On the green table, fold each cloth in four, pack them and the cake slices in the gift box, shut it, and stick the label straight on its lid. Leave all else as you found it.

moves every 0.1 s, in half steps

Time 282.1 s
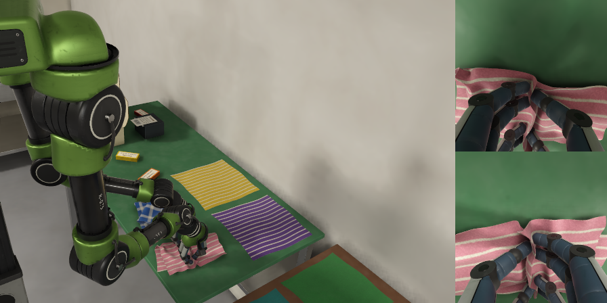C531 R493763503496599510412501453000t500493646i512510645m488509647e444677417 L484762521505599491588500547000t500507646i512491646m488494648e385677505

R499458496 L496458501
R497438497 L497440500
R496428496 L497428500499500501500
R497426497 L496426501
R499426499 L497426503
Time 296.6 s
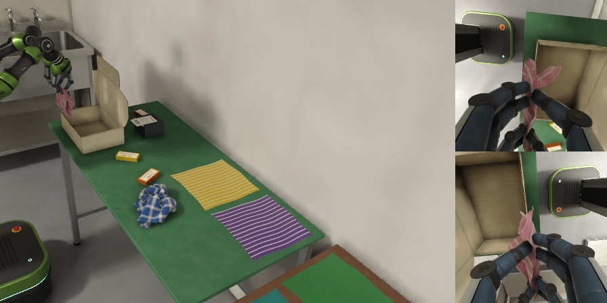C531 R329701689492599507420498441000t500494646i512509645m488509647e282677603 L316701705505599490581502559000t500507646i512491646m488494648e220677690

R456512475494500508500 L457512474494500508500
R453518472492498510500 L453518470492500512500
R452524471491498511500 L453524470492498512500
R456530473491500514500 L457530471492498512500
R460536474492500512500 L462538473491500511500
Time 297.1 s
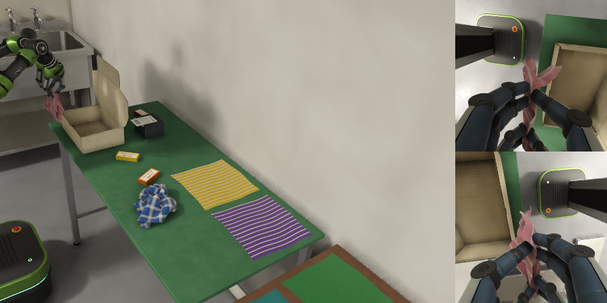C531 R319705683485599502420489441000t500494645i512509645m488509647e280677598 L307705699497599485580511559000t500507646i512491646m488494648e214677689

R467542476492500510500 L467544476492500510500
R471548477494500508500 L471548477492500510500
R475552482494500508500 L475552482494500508500
R481556485495500507500 L479554486495500507500
R490558492497500506500 L488558492496500504500
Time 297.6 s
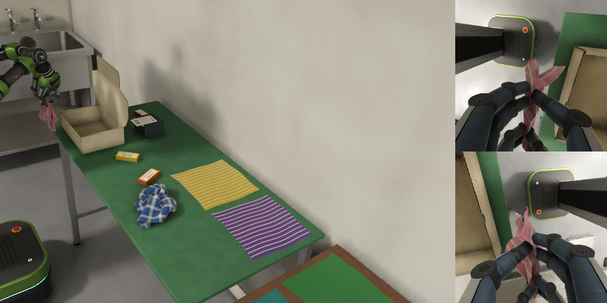C531 R314714679479598497421482441000t500494645i512509645m488509647e278677593 L302714695491598481579519559000t500507646i512491646m488494648e209677688

R499558499 L499558499497500503500
R507556505499500501500 L508558506
R515554511 L515554511
R525548518 L525548518
R532538523499500501500 L530538524499500501500
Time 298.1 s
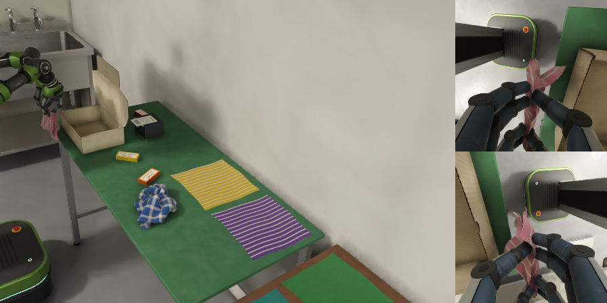C531 R315728680477597496422479441000t500494645i512509645m488509647e278677594 L303728696489597479578521558000t500507646i512491646m488494648e210677688

R538528530 L538528530
R542522532500500503500 L544520533499500501500
R547516533500500503500 L545516535499500501500
R547514533497500503500 L545514535498500504500
R545512535 L545514535
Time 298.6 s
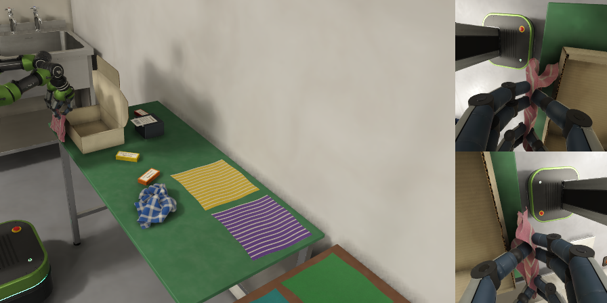C531 R324733687475597494422476442000t500494645i512509645m488509647e283677604 L312733703487597477578524558000t500507646i512491646m488494648e221677690

R545514535 L547514533
R547512533 L547514533
R545512532 L544512533
R540508529 L537508529
R530506521 L529506523
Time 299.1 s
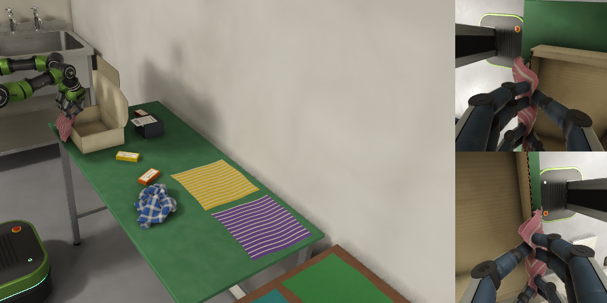C531 R334736694474596493422475442000t500494645i512509645m488509647e289676614 L322736711486596477578525558000t500507646i512491646m488494648e232676693

R516504512 L518502514
hold
R500500500
hold
hold
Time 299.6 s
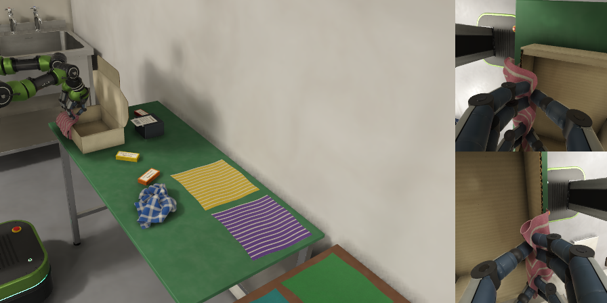C531 R337736696475596494422476442000t500494645i512509645m488509647e291676616 L325736712487596477578524558000t500507646i512491646m488494648e234675694

hold
hold
hold
hold
R503500503 L503502503
R510504508 L508506506
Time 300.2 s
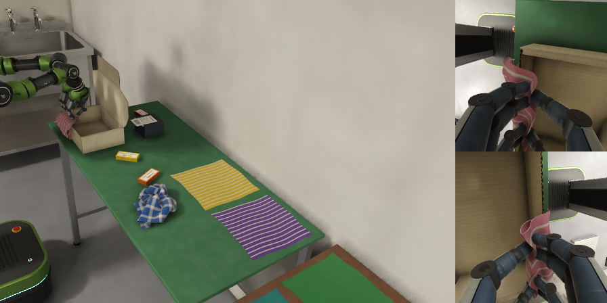C531 R337737696475597494422476442000t500494645i512509645m488509647e291676616 L325737713487596477578524558000t500507646i512491646m488494648e234675694

R518510514 L518512511
R523516517 L525516515
R526520520501502499500 L527520518
R529520520 L529520520500500497500
R527520518 L526520520
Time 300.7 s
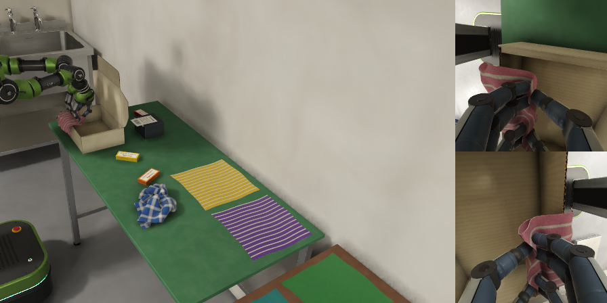C531 R342740700475597494422476442000t500494645i512509645m488509647e294674621 L330740716487596477578525558000t500507646i512491646m488494648e240674696

R526520520 L526520520
R525522518503500497500 L525522518503500497500
R525522518506500495500 L525522518505500493500
R523524517506500492500 L523524517506500492500
R523526517508500490500 L523524517508500490500
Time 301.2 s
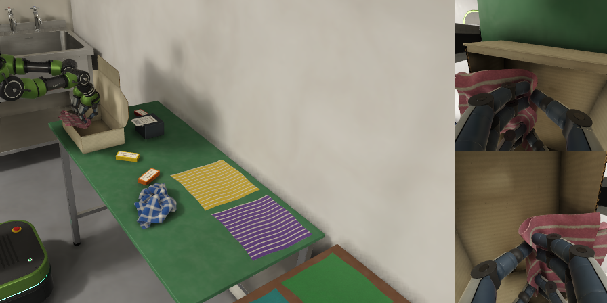C531 R348746705477597497421480442000t500494645i512509645m488509647e298672626 L336746721490597479579520558000t500507646i512491646m488494648e245672698

R522526518509500489500 L523526517509500489500
R522526518509500489500 L520528516509500489500
R522526515508500488500 L520528516508500488500
R522526515509500486500 L523526517509500486500
R522526515511500485500 L523524517511500485500
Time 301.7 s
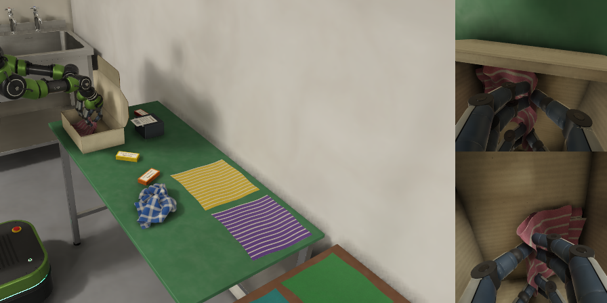C531 R353751708485599502420489441000t500494645i512509645m488509647e300671628 L341751724497599485580511559000t500507646i512491646m488494648e248671699

R520524516512500484500 L522524515512500484500
R520524516512500484500 L520526516512500484500
R520524516514500482500 L519526515514500482500
R518522514512500484500 L518522514512500484500
R514516509510500488500 L514516509509500486500
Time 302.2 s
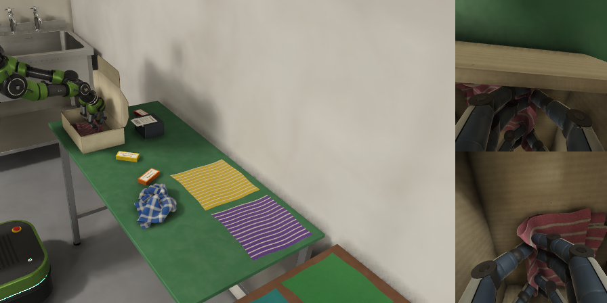C531 R358757712497599511420504441000t500495645i512509645m488509647e300671629 L346757728510599494580496559000t500507646i512491646m488494648e249670699

R508510506506500492500 L508508506
hold
R500500500
L499500499501500499500
hold
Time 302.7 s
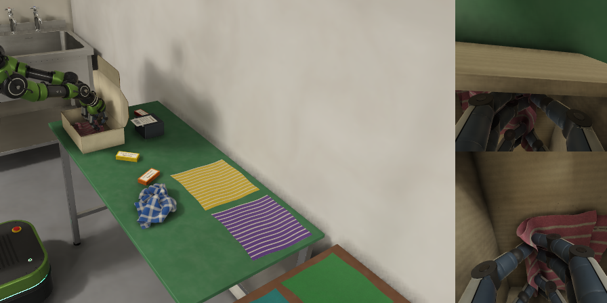C531 R359758713500599513420507441000t500495645i512509645m488509647e300671629 L348758729512599496580493559000t500507646i512491646m488494648e250670699

hold
hold
R496498496504500496500t500528482i500482491m500475487 L496496498503498497500t500471481i500520490m500526486
R495498494506500492500t500519488i500488494m500483491 L493496498507498493500t500480488i500513494m500517491
Rt500499497i500502499m500500497 Lt500500496i500499498m500499496
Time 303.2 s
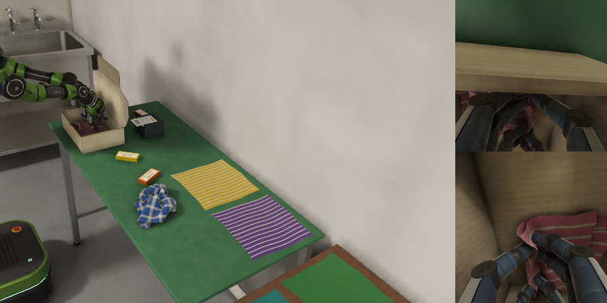C531 R359758713502599515420511441000t500495645i512509645m488509647e299672628 L347758729514599498580490560000t500507646i512491646m488493648e248671698

Rt500485500i500511501m500511499 L494498497t500514500i500489501m500487499
R497498497501500499500t500482501i500513502m500513500 Lt500516500i500487501m500484499
Rt500483502i500512502m500513501 Lt500515502i500488502m500485501
R500500500t500493501i500505501m500506501 Lt500506501i500495501m500493501
Rm500502500
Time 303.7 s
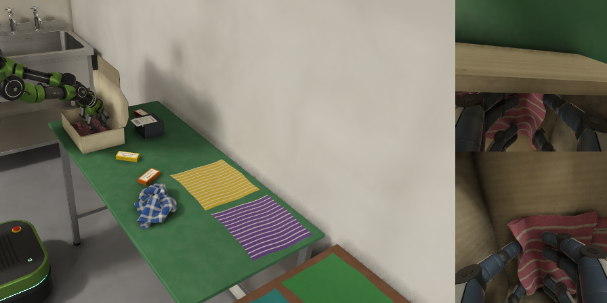C531 R359758713503599516420512441028t500476646i512522647m488522647e298672627 L347758729515599499579488560028t500523646i512478647m488478646e247671698

Rt500501500
Lm500501500
hold
hold
hold
L499498499
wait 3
R496486498 L497488497
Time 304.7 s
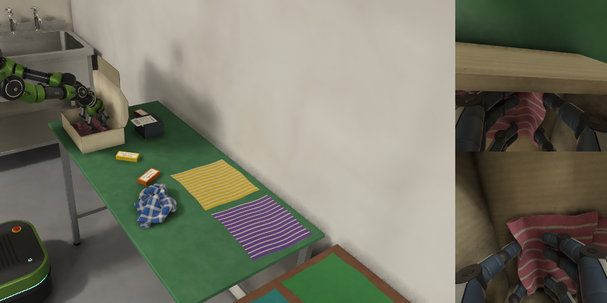C531 R359758713503599516420512441028t500477646i512522647m488522647e298672627 L347758729515599499579488560028t500523646i512478647m488478647e247671698

R496474498 L496476498499500499500
R494458497 L494458497
R493446495 L493446495
R492438494 L492436494
R492434491499500501500 L489434494499502501500
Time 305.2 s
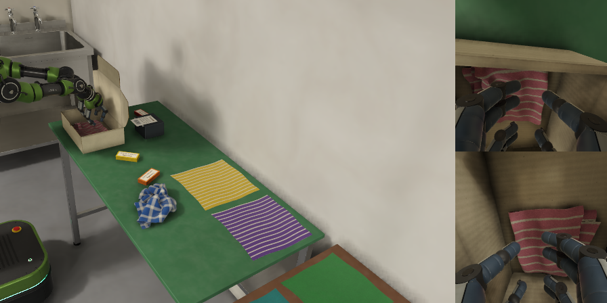C531 R358748712503599516420512441028t500477646i512522647m488522647e296673623 L346748728516599499579488560028t500523646i512478647m488478647e243673696

R491434490 L489434494
R489434488497500503500 L487434495
R489436485496500504500 L485436492498500504500
R489436483494500505500 L483436491497500508500
R488438478493500507500 L481438488495500510500
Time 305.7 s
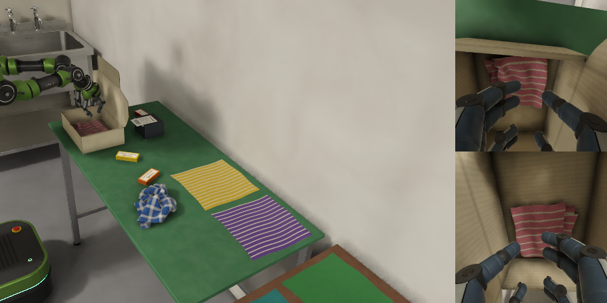C531 R356735709501599513420509441028t500477646i512522647m488522647e293675620 L343735727513599497580491559028t500523646i512478647m488478647e238674695

R488440475494500505500 L479440486495500510500
R487440471494500505500 L475442485495500507500
R486442470494500505500 L475442485495500507500
R487442468494500505500 L475442485497500506500
R486444470494500505500 L475444485497500506500
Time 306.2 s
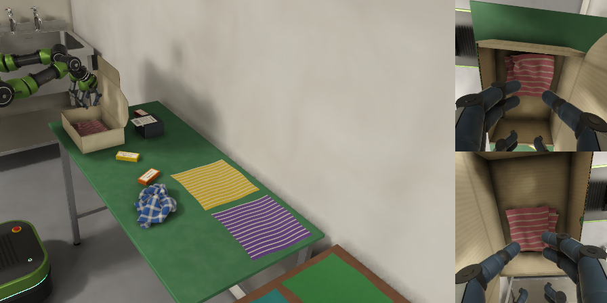C531 R354722703497600509420503441028t500477646i512522647m488522647e292675617 L338722724508599494580497560028t500523646i512478647m488478647e236675695

R490452474496500504500 L478452488497500506500
R491462478 L483462491
R495478486497500503500 L489476494498500504500
R496488493
hold
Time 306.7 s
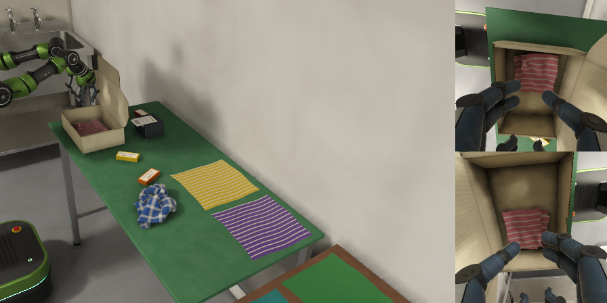C531 R352716700495600507420500441028t500477646i512522647m488522647e291676616 L336716722506600493580500560028t500523646i512478647m488478647e236675694

hold
hold
B500498500
B500493500
B500484500
B500476500
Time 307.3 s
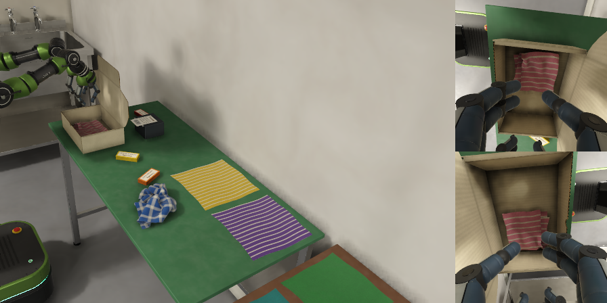C531 R353716698495600506420500441028t500477646i512522647m488522647e293676613 L337716720506600492580500560028t500523646i512478647m488478647e238675692

B500468500
B500460500
B500453500
B500448501
B500444501
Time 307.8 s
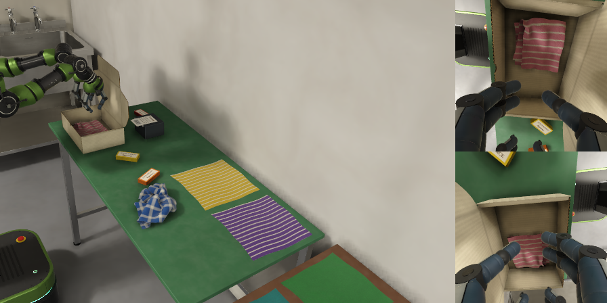C531 R368716679495600507420500440028t500477646i512522647m488522647e307676595 L351716702506600493580500560028t500523646i512478647m488478647e251675674

B500440500
B501437500
B501435500
B500435500
B500435500
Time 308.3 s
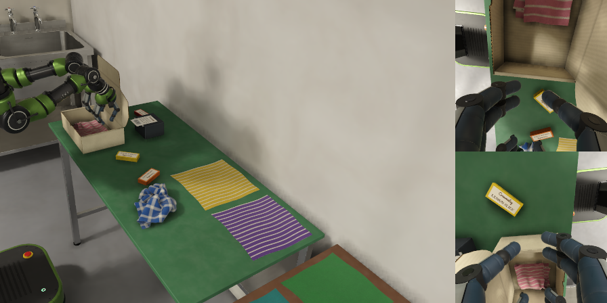C531 R386716655495600507420500440028t500477646i512522647m488522647e328676568 L369716677506600493580500560028t500523646i512478647m488478647e272675646

B500436500
B500439501
B500443501
B500447500
B500452500
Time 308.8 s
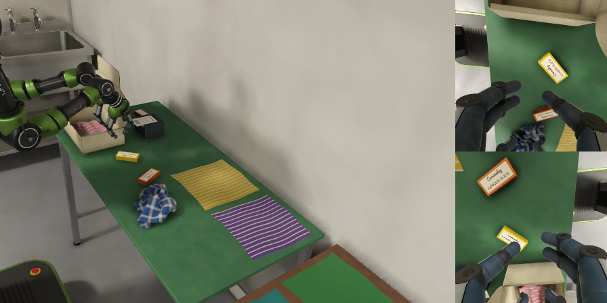C531 R408716626495600507420500440028t500477646i512522647m488522647e347676542 L391716648505600493580500560028t500523646i512478647m488478647e291675620

B500459500
B500466500
B500473500
B500481500
B500490500
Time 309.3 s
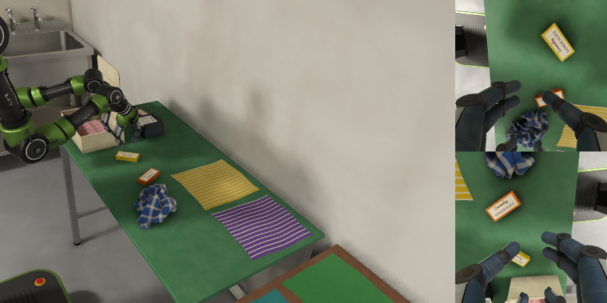C531 R418716612495600507420500440028t500477646i512522647m488522647e357676528 L402716634505600493580500560028t500523646i512478647m488478647e301675606

B501496500
B506496500
B514492500
B521486500
B528481500
